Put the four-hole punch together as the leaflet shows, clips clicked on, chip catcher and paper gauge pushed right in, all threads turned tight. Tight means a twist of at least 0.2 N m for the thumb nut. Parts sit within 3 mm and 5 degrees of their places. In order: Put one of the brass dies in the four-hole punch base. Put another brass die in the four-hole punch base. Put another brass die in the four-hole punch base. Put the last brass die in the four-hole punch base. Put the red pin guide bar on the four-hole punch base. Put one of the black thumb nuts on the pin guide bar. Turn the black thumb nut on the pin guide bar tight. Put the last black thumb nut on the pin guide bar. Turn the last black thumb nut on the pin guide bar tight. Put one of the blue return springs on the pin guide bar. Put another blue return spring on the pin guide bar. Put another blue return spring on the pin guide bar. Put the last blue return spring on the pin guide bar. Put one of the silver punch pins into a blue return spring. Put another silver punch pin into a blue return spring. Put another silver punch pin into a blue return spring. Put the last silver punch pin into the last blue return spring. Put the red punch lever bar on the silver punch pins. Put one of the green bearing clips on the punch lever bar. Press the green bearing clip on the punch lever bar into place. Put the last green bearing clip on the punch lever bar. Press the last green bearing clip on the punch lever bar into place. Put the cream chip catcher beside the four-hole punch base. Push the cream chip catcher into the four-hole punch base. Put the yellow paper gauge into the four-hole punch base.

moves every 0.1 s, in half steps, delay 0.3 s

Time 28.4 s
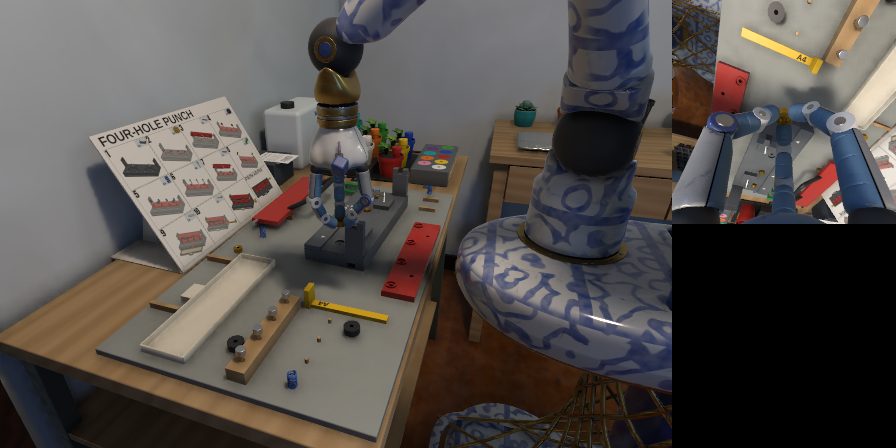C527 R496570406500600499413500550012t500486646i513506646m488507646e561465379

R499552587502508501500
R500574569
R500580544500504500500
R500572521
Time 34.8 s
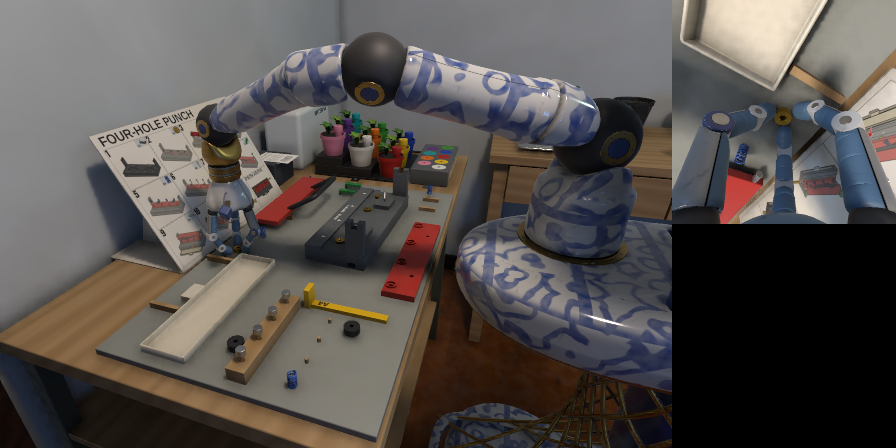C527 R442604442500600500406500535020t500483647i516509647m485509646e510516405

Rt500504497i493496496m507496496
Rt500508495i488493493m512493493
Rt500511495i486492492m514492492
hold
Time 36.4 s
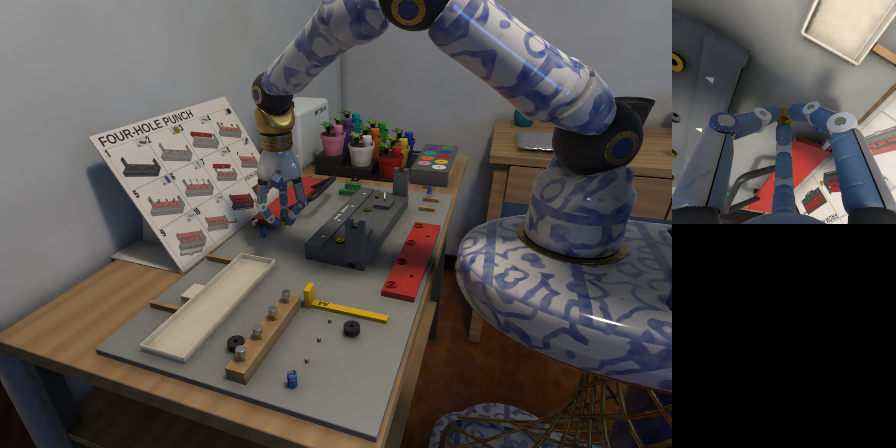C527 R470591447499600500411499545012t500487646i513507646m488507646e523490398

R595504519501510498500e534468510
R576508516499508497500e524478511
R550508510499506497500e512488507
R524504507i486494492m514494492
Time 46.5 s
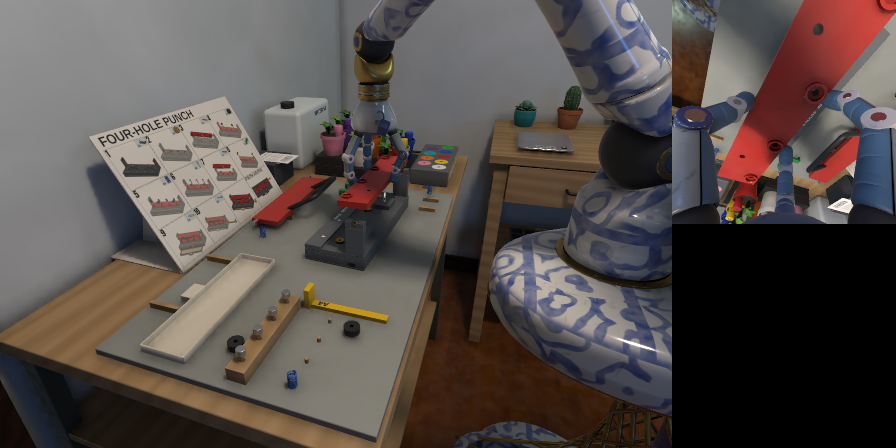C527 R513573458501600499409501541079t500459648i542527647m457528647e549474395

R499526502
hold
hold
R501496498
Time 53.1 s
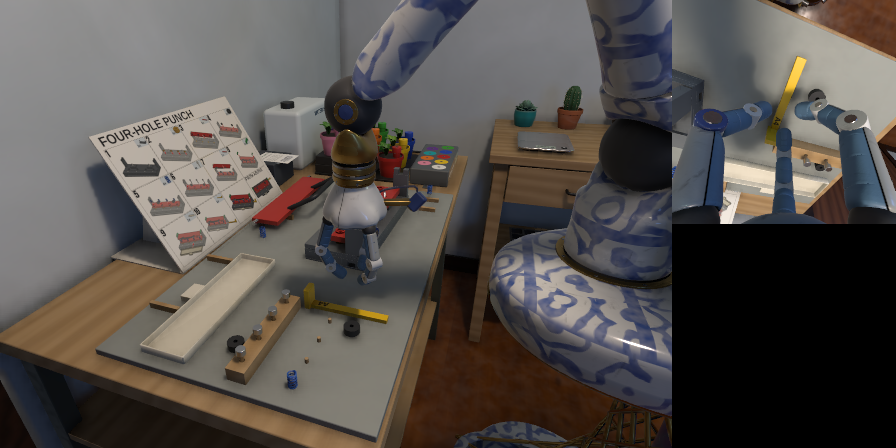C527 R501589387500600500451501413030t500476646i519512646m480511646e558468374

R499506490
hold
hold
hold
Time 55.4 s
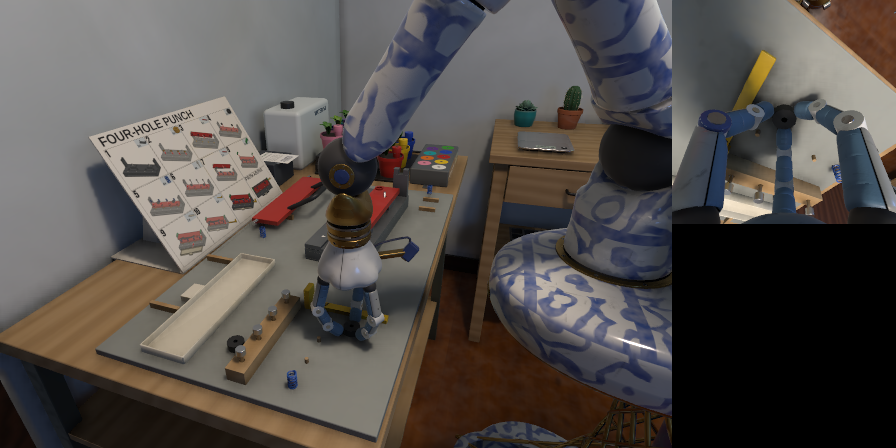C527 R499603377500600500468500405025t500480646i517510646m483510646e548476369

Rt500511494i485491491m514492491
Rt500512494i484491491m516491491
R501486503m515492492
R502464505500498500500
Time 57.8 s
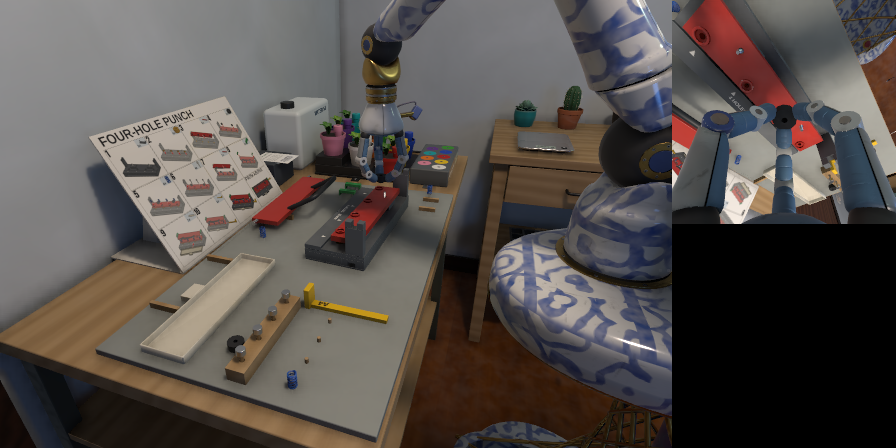C527 R519574462501600499502499400019t500483646i516509646m485509645e560468404

R508538539
R503518515
Ri485490491m515494493
hold
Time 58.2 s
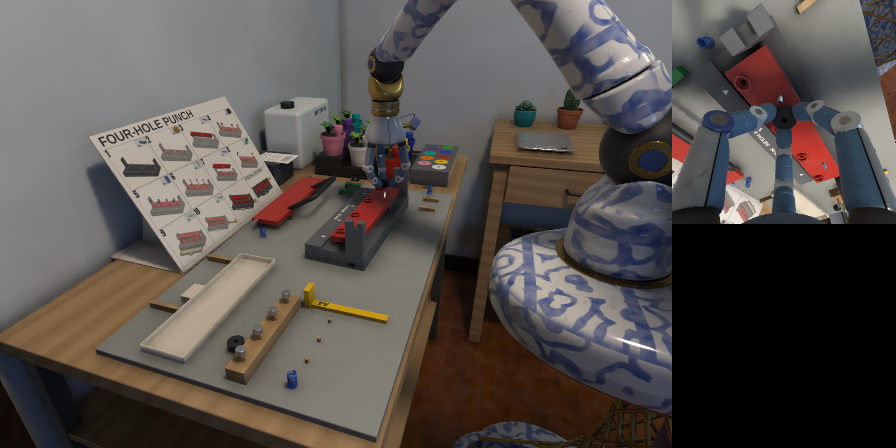C527 R523584478501600499509499400019t500483646i516509646m485509645e554476417

hold
hold
R501504498
R501508498
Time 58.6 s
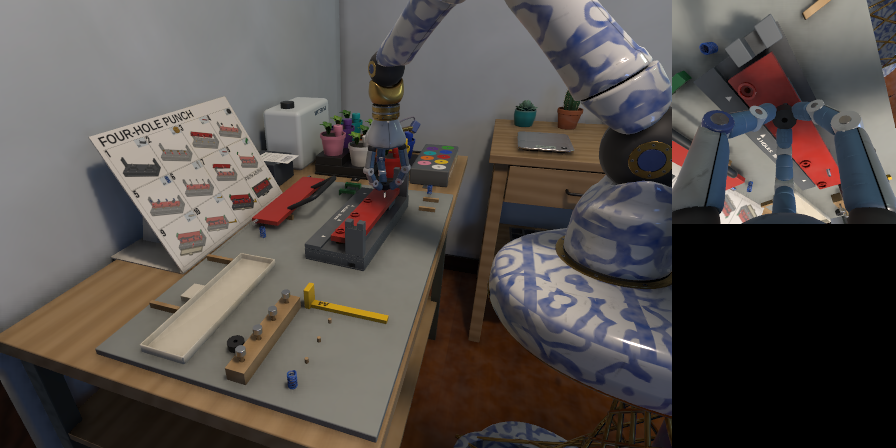C527 R523586479500600500509500400019t500482646i516509646m486509646e554478419

R501510498
R501508498
R501508498
R500508500i483492491m514493493
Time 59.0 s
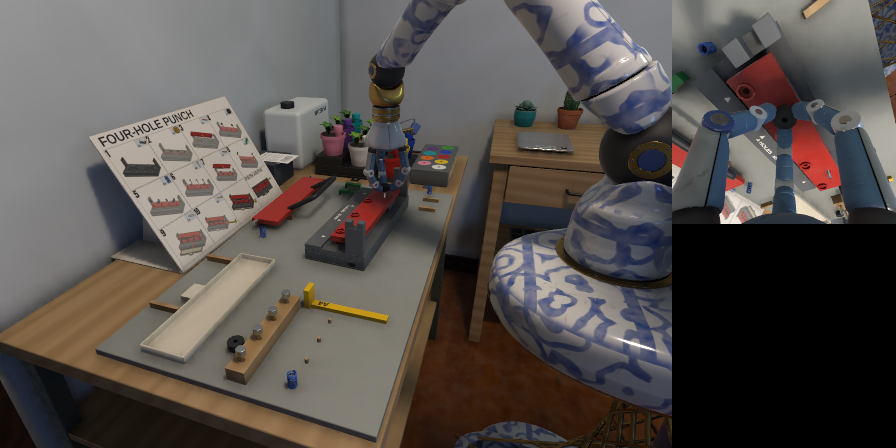C527 R523587479500600500509500400019t500482646i516508646m486509646e553478419

R500508500
R500506500
hold
hold
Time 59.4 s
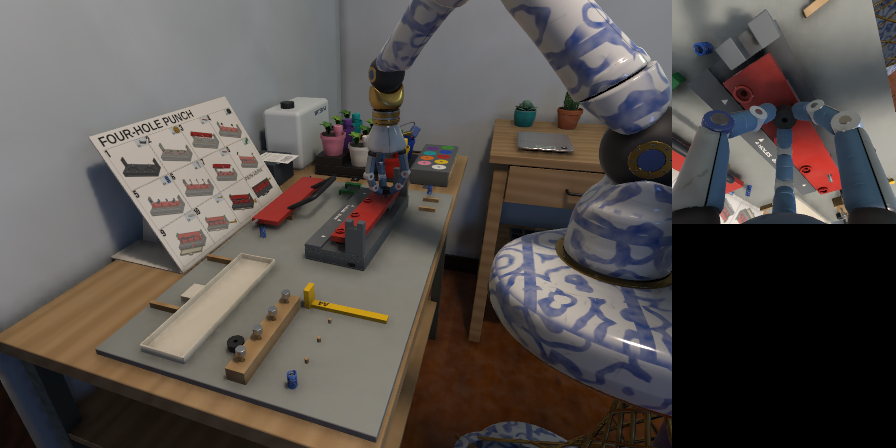C527 R523589479500600500509500400019t500483646i516509646m485509646e553479419

R501502498500542500500
R503502499500586500500
R503502499501606498500
R501502498501608498500
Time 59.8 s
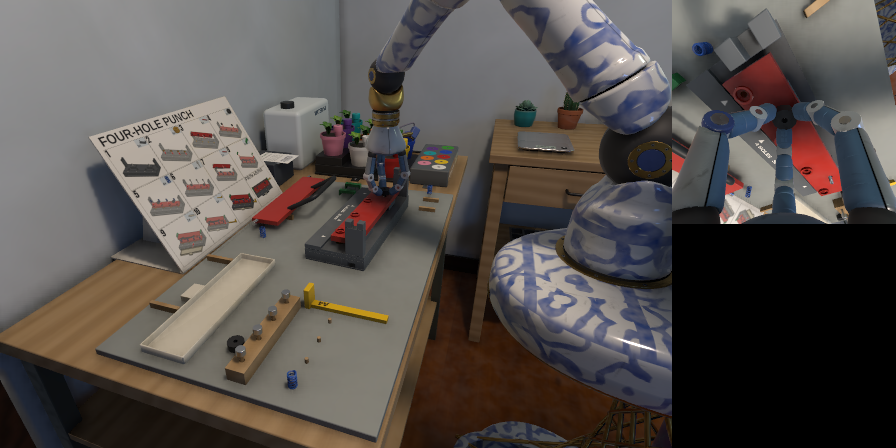C527 R523589479500600500507500400019t500483645i516509646m485509646e553479420

R501502498501610498500
R501500498500612500500e472514480
R501500498500610500500
R502502497501610498500
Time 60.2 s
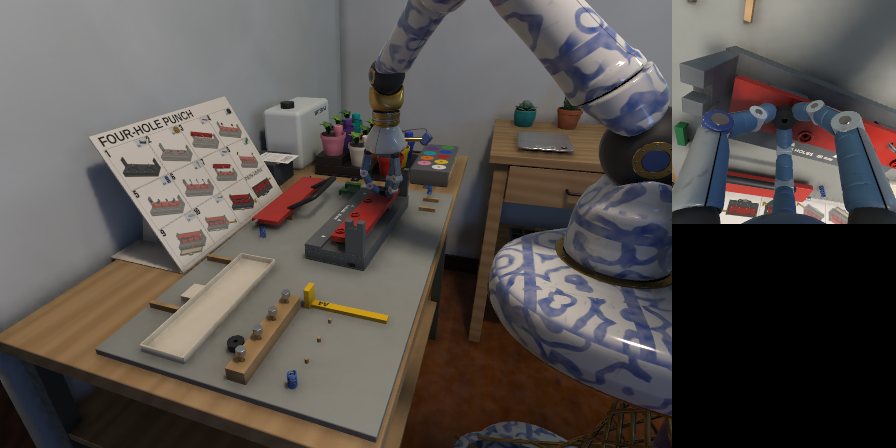C527 R523589479500600500429500429019t500483645i515509646m485509646e548481416

R502500497501608498500e471520479
R501500498500608500500
R499500497500608500500
R499500497500610500500e471524479
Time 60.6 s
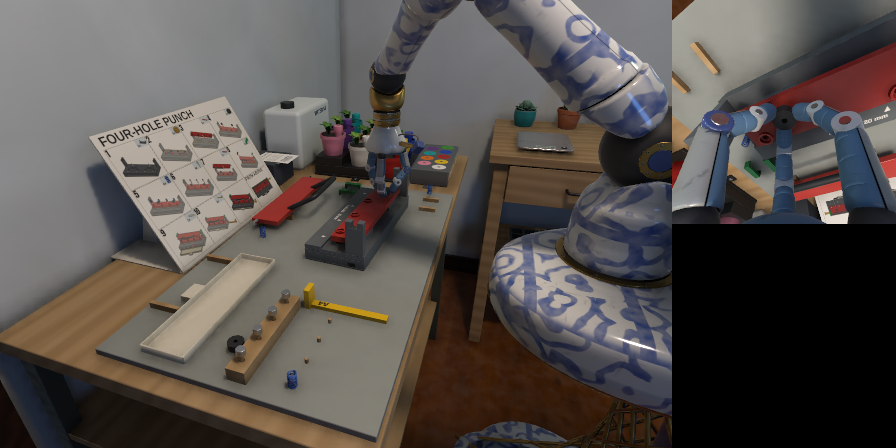C527 R524589479500600500400500491019t500483645i515509646m485509646e544483413

R499500497501610498500
R499500497501608498500
R499500497500608500500
R498500499500606500500e475528483
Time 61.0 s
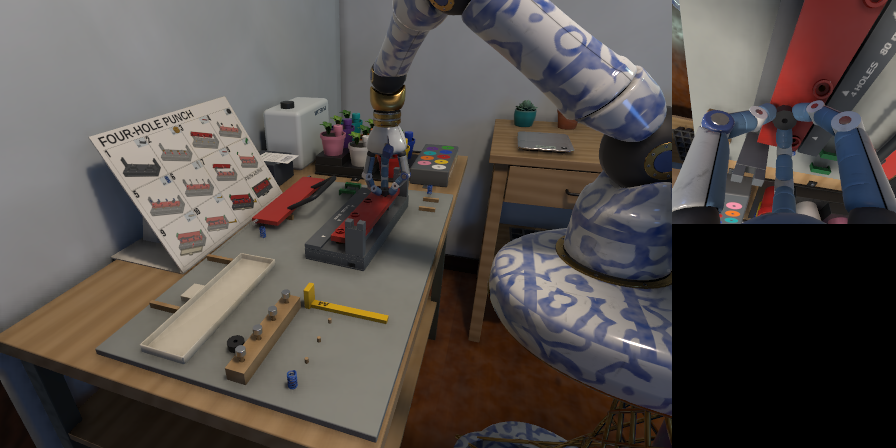C527 R524589479500600500423500564019t500483645i515509646m485509646e538487408

R498500499500608500500
R498500499501608498500
R498500499500608500500e477532484
R498500499500608500500
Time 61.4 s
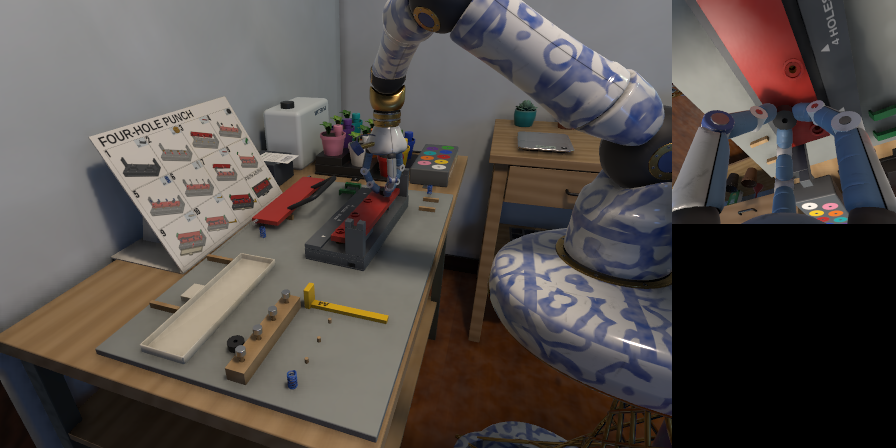C527 R524589478500600500491500600019t500483645i515509646m485509646e533493405

R497500501501608498500
R497500501501608498500
R499500502500608500500e483530490
R499500502502608501500
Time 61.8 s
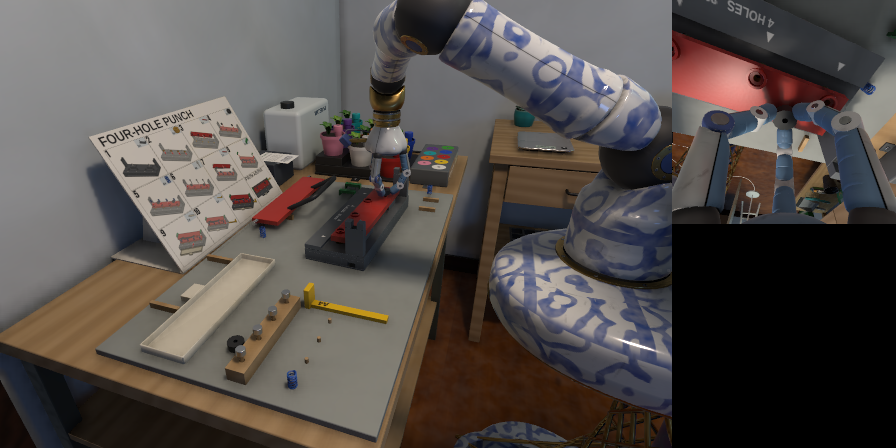C527 R524589478500600500564500577019t500483645i515510646m485510646e528499402

R499500502501608498500
R499500502501608498500i485490492m516492492e485530494
R499500502500608500500
R500498500502602501500
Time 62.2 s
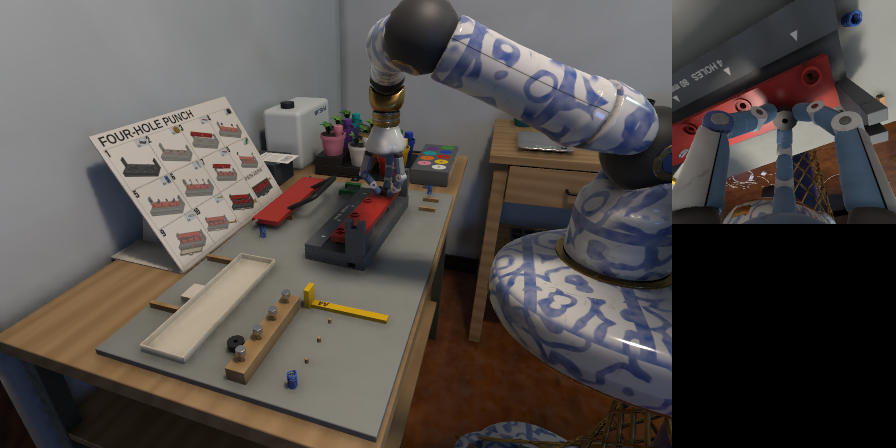C527 R523589478500600500600500509019t500483645i515510646m485510646e525505400

R502498501500564500500e493516496
R501500503500524500500i483491491m514492492
hold
hold
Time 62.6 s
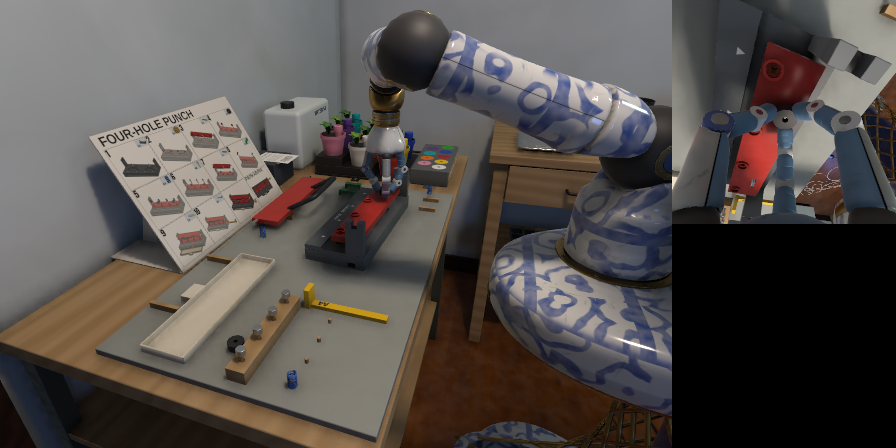C527 R523589478500600500580500440019t500483645i516509646m486510646e522510399

R500500500500498500500t500507497i487493493m511494494
R500500500500494500500t500502499i495497498m504498498
R500500500500486500500t500499500i501500500m500501500
R500502500500474500500t500499500m499501500
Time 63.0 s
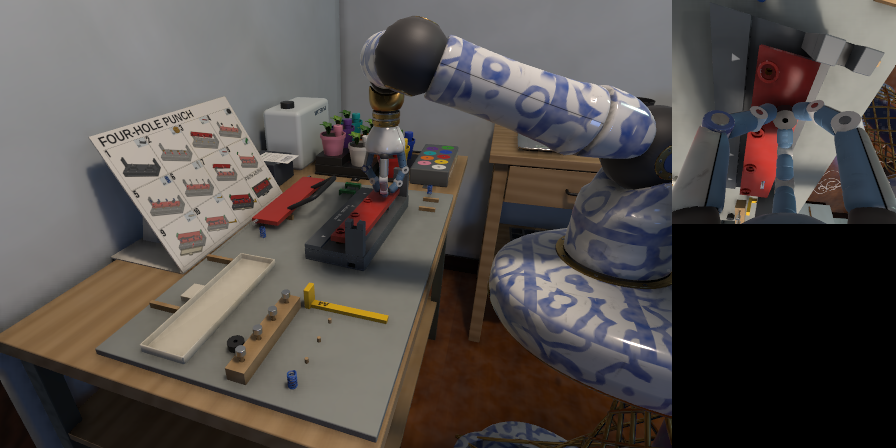C527 R523589478500600500577500436019t500483645i516509646m486510646e521511399

R500502500500442500500t500498500i502501500m499501500
R502502501500408500500t500498500i502501500m499501500e509480505
R500500500500392500500t500494500i505502500m495503500
R500500500500390500500m495503500e512474507
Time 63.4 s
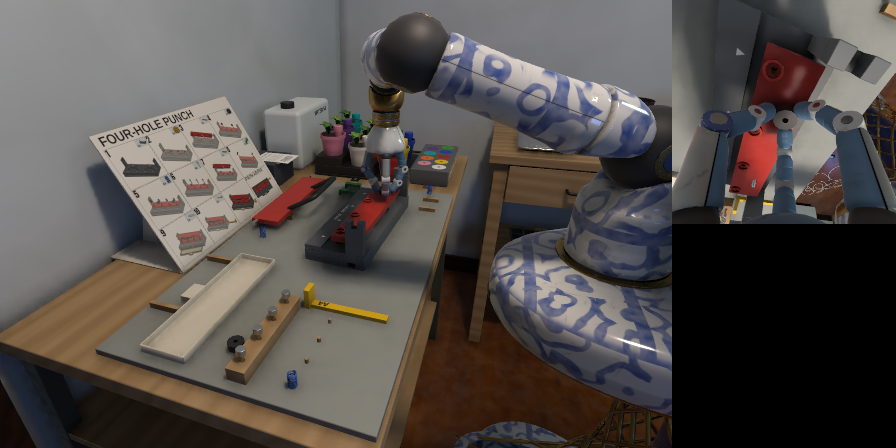C527 R523590478500600500590500456024t500481646i518511647m483511647e522509399

R500498500499388502500t500495501m495502500
R501500498499390502500e516474509
R501500498500388500500
R501500498500388500500
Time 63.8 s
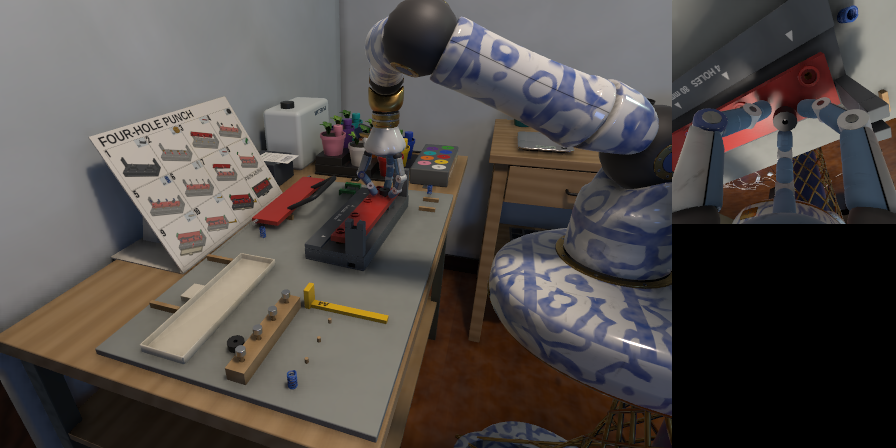C527 R523590478501600500597499522033t500476646i522512647m479513647e524505400

R500498500499388502500e518472513
R502498501497390501500
R500500500500390500500
R500500500500390500500
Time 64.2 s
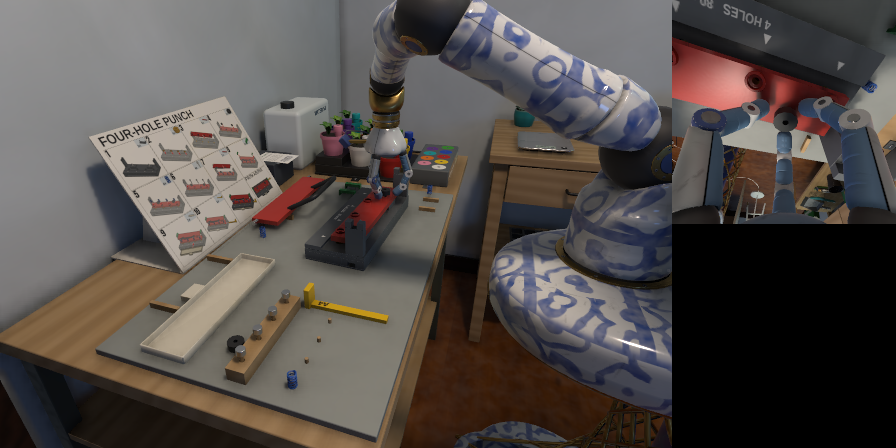C527 R523590478500600500551500586036t500474647i523513647m477514647e528499402

R502498501500388500500e522474515
R502498501499388502500
R500500500497388501500
R500500500500388500500e524478518
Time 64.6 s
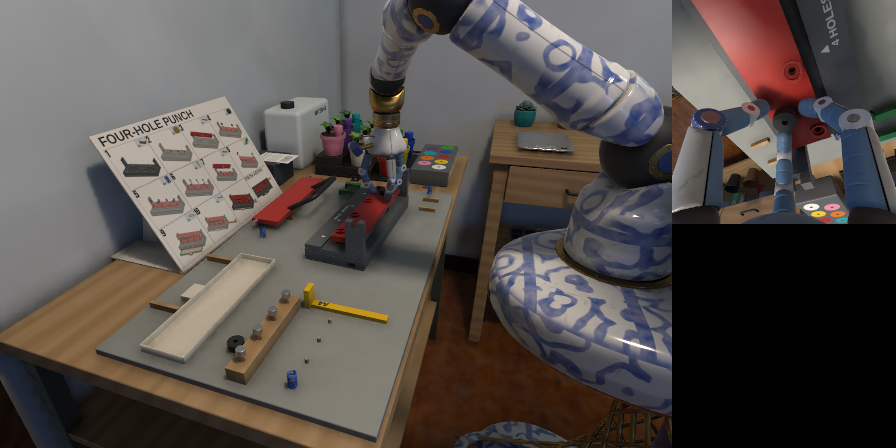C527 R523590478500600500473500596036t500474647i523513647m477514647e533493405

R500500500500390500500
R501500498500392500500
R502498501499390502500e524482518
R500498500497390501500
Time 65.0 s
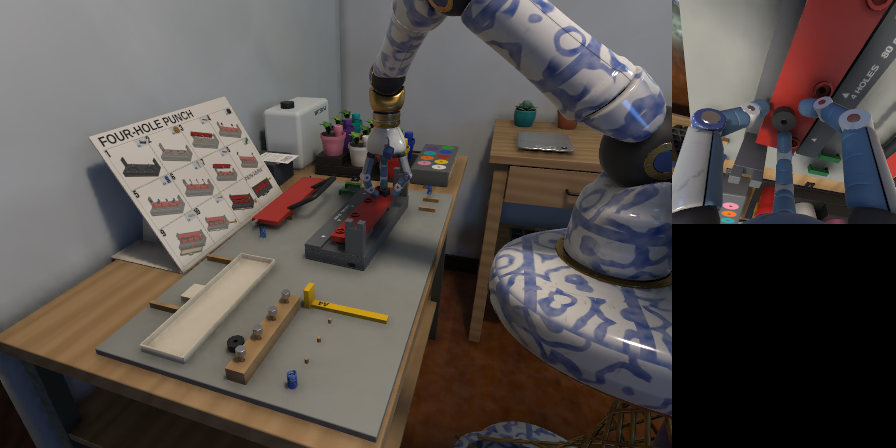C527 R524590478500600500411500546036t500474647i523513647m477514647e538488409

R498500499498388499500
R499500502500388500500
R502500501499390502500
R500498500499390502500e524488518
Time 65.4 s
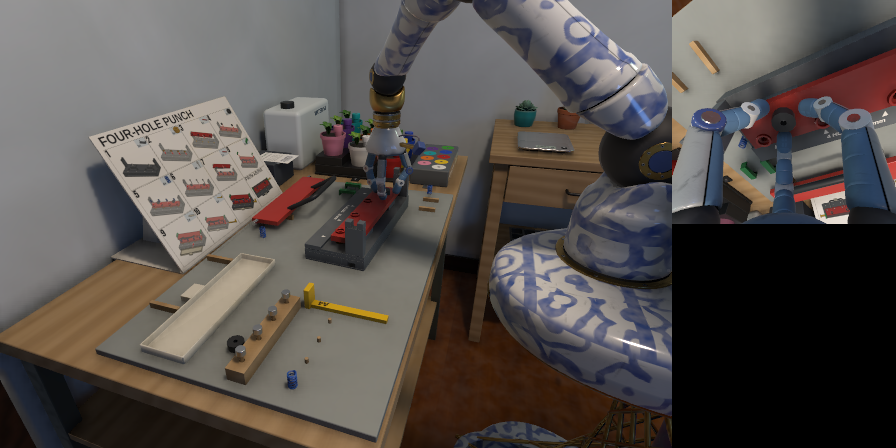C527 R524590478500600499405500468036t500474647i523513647m477514647e543484412

R500498500499390502500
R498500499500390500500
R500500500500390500500
R500500500499398502500e542488535
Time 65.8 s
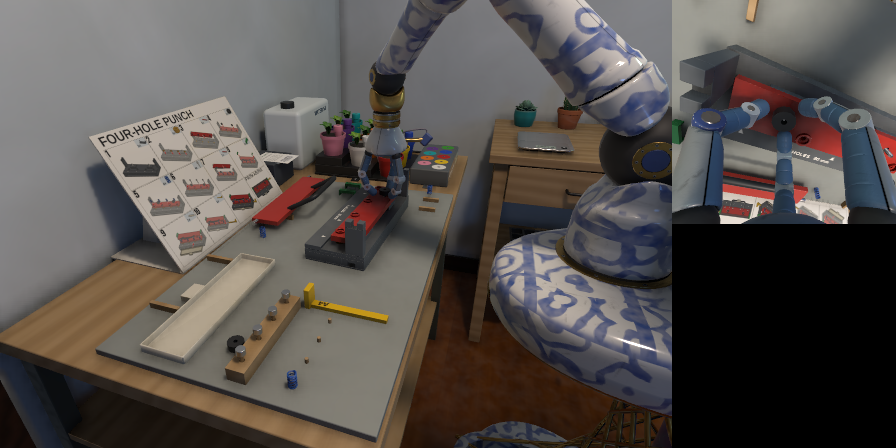C527 R524590479500600500457500410036t500474647i523513647m477514647e549481417

R500500500499434502500
hold
hold
hold
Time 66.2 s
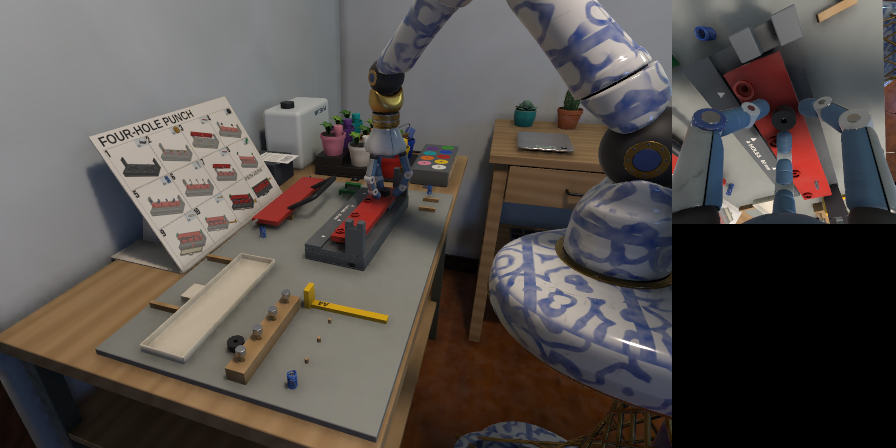C527 R523590479500600500531500405036t500474647i523513647m477514647e556478422

Rt500503500i497499500m502498500
R500498500500500500500t500505500i495498500m504497500
Rt500505500
Rt500505500i495497500m504497500
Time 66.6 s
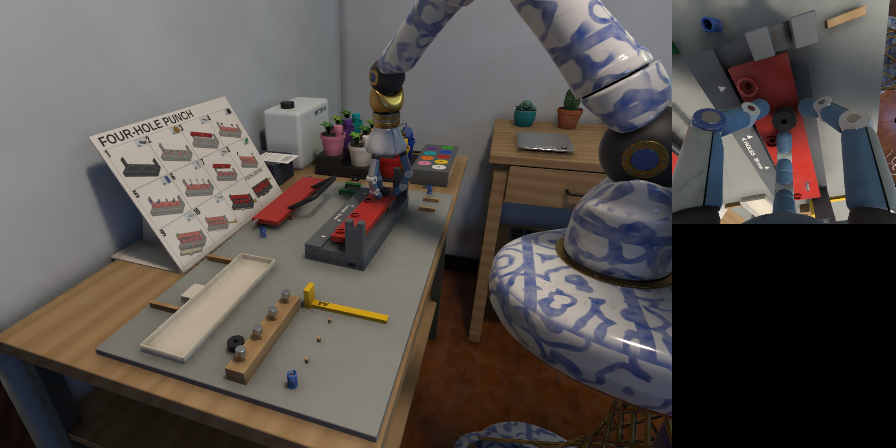C527 R523590479500600500535500406036t500474647i523513647m477513647e557478423

Rt500505500i496497500m504498500
Rt500505500i496497500m504498500
Rt500501500i500499500m505498500
Rt500503499i496497498m503498499
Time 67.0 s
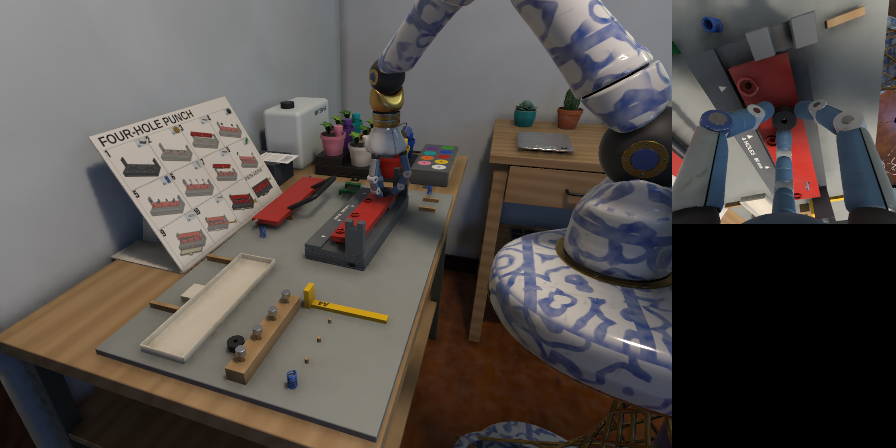C527 R523590479500600500535500406025t500480647i518510647m482510647e557478423

Rt500508496i489494494m509495495
Rt500511495i486492493m511493493
R500500500500506500500e506500506
R500500500500544500500t500509496i488492494e506500506
R500500500501582498500
R500500500501602498500t500510495m511493494
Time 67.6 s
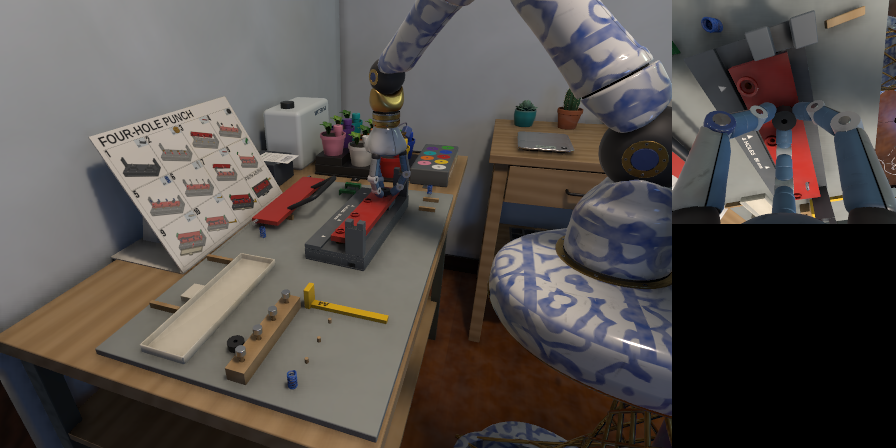C527 R523590479500600500535500406020t500482647i516510647m484509646e557478423

R500500500500608500500t500511494i486492492m512492493
R503500499500608500500t500513494i484491491m513491492
R503498499501608498500i483491491m514490492
R501498498501606498500i484490491
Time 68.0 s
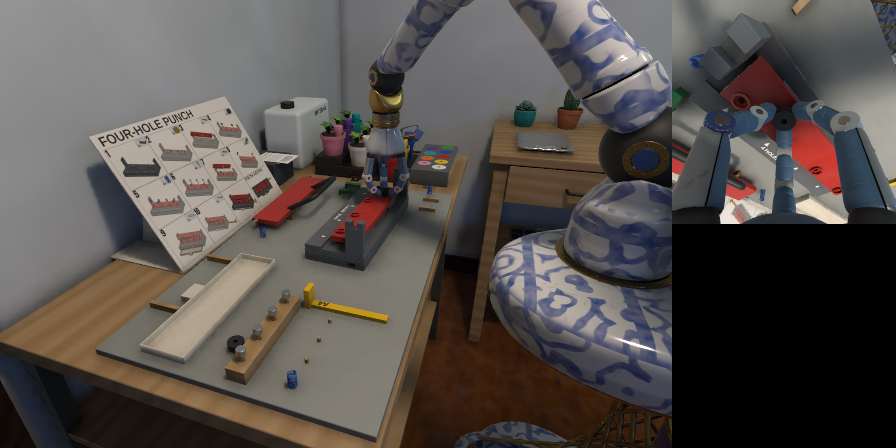C527 R523590479501600500486500401020t500482647i516509647m485509646e556478423

R501498498501608498500e472510477
R501498498500608500500
R501498498500606500500
R501498498501606498500
